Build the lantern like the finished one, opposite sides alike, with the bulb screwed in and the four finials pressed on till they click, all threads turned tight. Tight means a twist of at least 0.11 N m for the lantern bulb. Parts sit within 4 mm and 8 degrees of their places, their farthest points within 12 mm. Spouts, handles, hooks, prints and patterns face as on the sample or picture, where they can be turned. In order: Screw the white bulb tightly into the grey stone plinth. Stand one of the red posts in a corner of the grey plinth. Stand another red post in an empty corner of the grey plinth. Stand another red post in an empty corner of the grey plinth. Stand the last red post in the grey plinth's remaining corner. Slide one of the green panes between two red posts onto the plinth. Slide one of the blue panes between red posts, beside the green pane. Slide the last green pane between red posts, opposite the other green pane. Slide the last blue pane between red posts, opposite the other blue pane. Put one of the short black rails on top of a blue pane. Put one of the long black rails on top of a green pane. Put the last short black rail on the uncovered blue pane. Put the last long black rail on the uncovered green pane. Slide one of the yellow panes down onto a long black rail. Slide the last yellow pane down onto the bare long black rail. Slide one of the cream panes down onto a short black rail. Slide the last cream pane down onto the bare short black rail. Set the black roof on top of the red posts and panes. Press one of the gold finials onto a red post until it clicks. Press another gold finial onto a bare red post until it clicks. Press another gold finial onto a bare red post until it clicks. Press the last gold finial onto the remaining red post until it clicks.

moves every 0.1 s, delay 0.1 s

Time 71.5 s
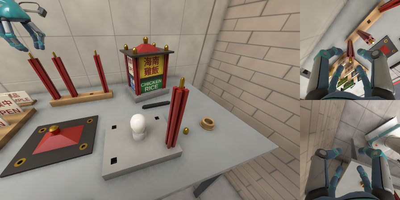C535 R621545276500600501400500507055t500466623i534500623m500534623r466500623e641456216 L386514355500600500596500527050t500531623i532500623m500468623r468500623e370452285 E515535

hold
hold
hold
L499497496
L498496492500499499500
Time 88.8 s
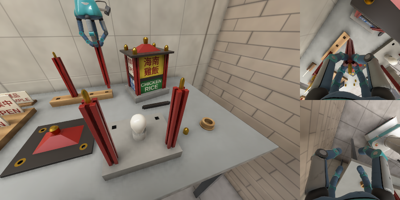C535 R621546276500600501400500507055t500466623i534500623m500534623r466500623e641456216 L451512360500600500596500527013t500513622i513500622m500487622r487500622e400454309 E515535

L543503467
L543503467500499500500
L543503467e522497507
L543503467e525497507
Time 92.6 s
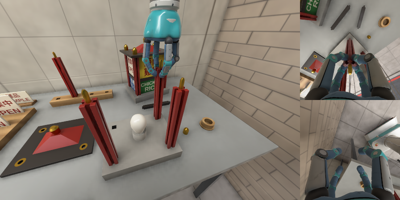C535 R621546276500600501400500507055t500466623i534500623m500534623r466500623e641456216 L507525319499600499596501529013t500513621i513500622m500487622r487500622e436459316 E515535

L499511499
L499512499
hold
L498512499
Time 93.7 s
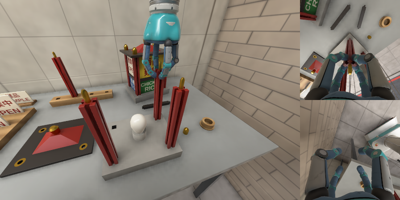C535 R621546276500600501400500507055t500466623i534500623m500534623r466500623e641456216 L506526319499600499596502529013t500513621i513500622m500487622r487500622e436459316 E515535

L500497499t500501500i501500500m500499500r499500500
Lt500502500i501500500m500499500r499500500
Lt500502499i502500499m500498499r498500499
Lt500503499i503500499m500497499r497500499
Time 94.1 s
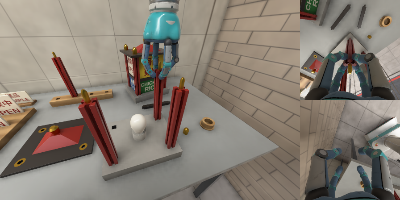C535 R621545276500600501400500507055t500466623i534500623m500534623r466500623e641456216 L506525319499600499596502529019t500516622i516500623m500484623r484500623e436459316 E515535

Lt500509501i509500500m500491500r491500500
Li510500501m500491501r491500501
Li507500501m500493501
hold
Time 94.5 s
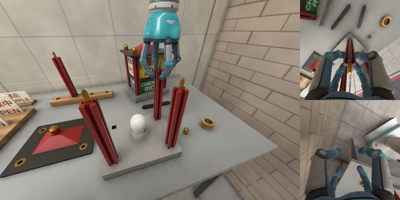C535 R621546276500600501400500507055t500466623i534500623m500534623r466500623e641456216 L506525319499600499596502529034t500524623i524500623m500476623r476500623e436459316 E515535

hold
hold
L499490499
L499480500
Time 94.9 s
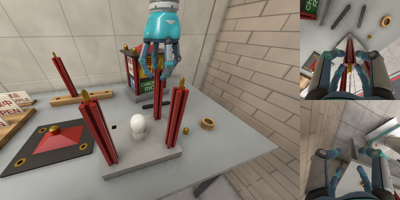C535 R621546276500600501400500507055t500466623i534500623m500534623r466500623e641456216 L506524319498600499596502529037t500525623i525500623m500474623r475500623e436458316 E515535

L498466500
L494458501t500505500i504500500m500496500r496500500
L479463507t500506500i506500500m500494500r494500500
L464476513
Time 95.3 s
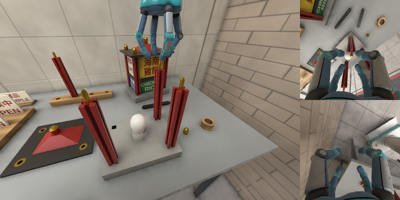C535 R621546276500600501400500507055t500466623i534500623m500534623r466500623e641456216 L502509321499600499596502529044t500529623i528500623m500472623r472500623e431450315 E515535

L453489517t500503500e456494495
L449496518i502500500e452496492
L448499519501500500500
L449499519
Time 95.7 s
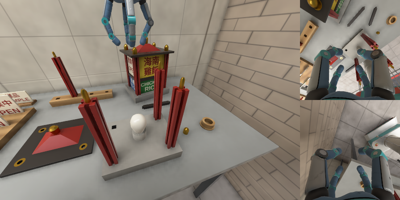C535 R621545276500600500400500507055t500466623i534500623m500534623r466500623e641456216 L484506327499600499596501529050t500532623i531500623m500469623r469500623e416448313 E515535

L449499519500501500500
L449499519
L448499519500500500500
L448499519
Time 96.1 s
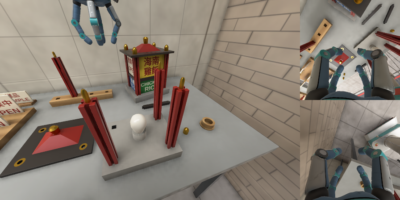C535 R621545276500600501400500507055t500466623i534500623m500534623r466500623e641456216 L458506337499600499596501528050t500532623i532500623m500469623r469500623e394450305 E515535

L449500519
L449501519501501500500e474501482
L449502520e477499482
L449503519
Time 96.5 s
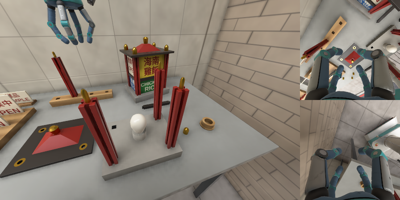C535 R621545276500600501400500507055t500466623i534500623m500534623r466500623e641456216 L436507345499600500596501527050t500532623i532500623m500469623r469500623e382450297 E515535

L449505519500500500500
L449507519
L451508519
L456509517501500499500
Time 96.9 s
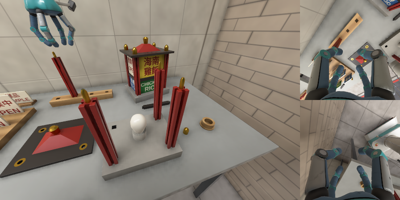C535 R621545276500600501400500507055t500466623i534500623m500534623r466500623e641456216 L414511354500600499596501527050t500532623i532500623m500469623r469500623e376453292 E515535

L467507512
L479505508
L490502504
hold
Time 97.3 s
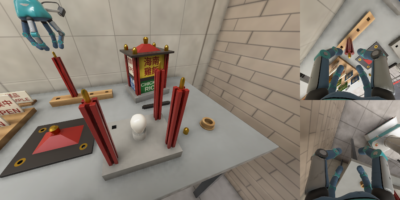C535 R621545276500600501400500507055t500466623i534500623m500534623r466500623e641456216 L403513358501600500596499527050t500532623i532500623m500469623r469500623e375454291 E515535

hold
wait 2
L500505498t500496500i496500500m500504500r504500500
L500512496t500495500i495500500r505500500
L499518496t500495500i495500500m500504500
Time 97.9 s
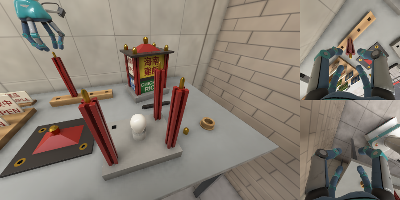C535 R621545276500600501400500507055t500466623i534500623m500534623r466500623e641456216 L403515357500600500596500527047t500530623i530500623m500470623r470500623e374455291 E515535

L500520498t500496500i495500500m500504500r504500500
L501520499t500493498i490500497m500510497r510500497
L500515499t500498500i498500500m500502500r502500500
L500508499t500493498i491500497m500509497r509500497
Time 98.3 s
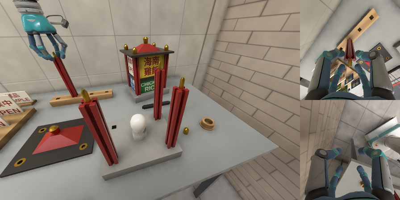C535 R621545276500600501400500507055t500466623i534500623m500534623r466500623e641456216 L403524357500600500596500527033t500523622i523500622m500477622r477500622e374458291 E515535

L500501499t500502501i503500501m500498501r497500501
Li503500501r497500501
Lt500499501i500500502m500500502r500500502
Lt500496500m500502501
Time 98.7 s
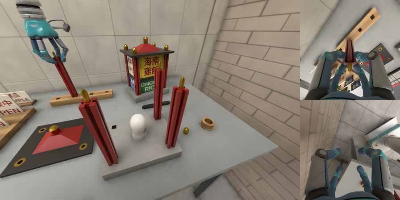C535 R621545276500600501400500507055t500466623i534500623m500534623r466500623e641456216 L403526356500600500596500527033t500524623i523500622m500477622r477500622e374458291 E515535

Li496500500r504500500
Lt500496500i495500500m500505500r505500500
Lt500496500i495500500m500505500r505500500
Lt500496500i495500500m500505500r505500500
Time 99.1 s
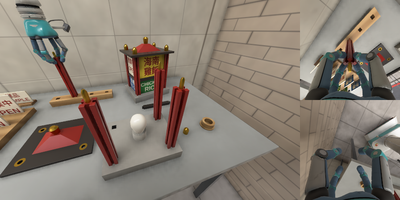C535 R621545276500600501400500507055t500466623i534500623m500534623r466500623e641456216 L403525356500600500596500527024t500518623i519500623m500481623r481500623e374458291 E515535

Lt500496500i495500500m500505500r505500500
Lt500496500i494500500m500505500r505500500
Lt500495498i491500496m500508496r508500496
Lt500485491i477500486m500522486r522500486
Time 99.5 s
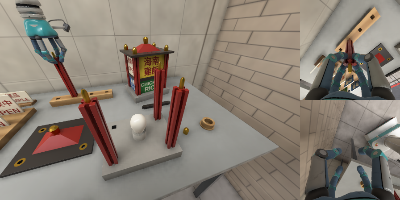C535 R621545276500600501400500507055t500466623i534500623m500534623r466500623e641456216 L403525357500600500596500527018t500515624i516500624m500484624r484500624e374458291 E515535

Lt500477483i467500473m500533474r533500473
Lt500475482i465500470m500534472r535500471
L500499499t500477483i466500471m500533473r534500472
Li467500472m500532474r533500473
Li467500473
hold
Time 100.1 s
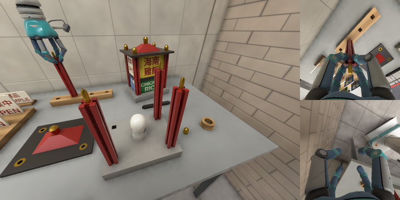C535 R621545276500600501400500507055t500466623i534500623m500534623r466500623e641456216 L403526356500600500596500527013t500513622i513500622m500487622r487500622e374458291 E515535

hold
L500490499
L500481499
L503468498e500486496
L508462493
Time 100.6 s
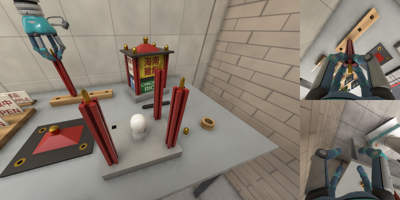C535 R621545276500600501400500507055t500466623i534500623m500534623r466500623e641456216 L403522356500600500596500527013t500513622i513500622m500487622r487500622e374457291 E515535

L521472483
L533488473
L540498468499500501500
L542502467
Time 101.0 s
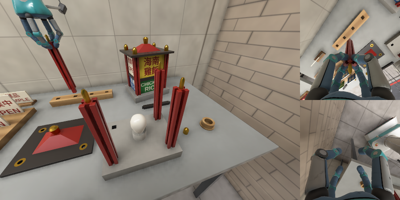C535 R621545276500600501400500507055t500466623i534500623m500534623r466500623e641456216 L414512348500600500596500527013t500513621i513500622m500487622r487500622e374452289 E515535

L542503467
L541503467
L541503467e509497509
L542503467
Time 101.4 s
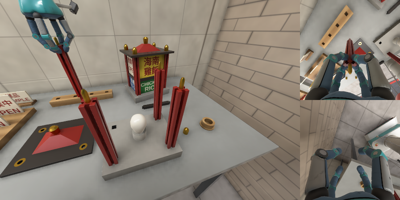C535 R621545276500600501400500507055t500466623i534500623m500534623r466500623e641456216 L433513335499600500596501527013t500513621i513500622m500487622r487500622e376451292 E515535

L542503467
L541504468
L538503469
L535502472500499500500
